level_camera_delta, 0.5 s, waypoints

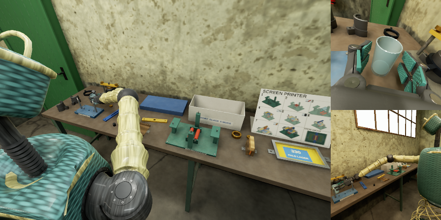R -675 693 1221, -66 33 68, 72 0 70, 72. Base. Camera 762, -2 57 82, 100 4 0

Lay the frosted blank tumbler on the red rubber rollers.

R521499507500502500500 B500500501
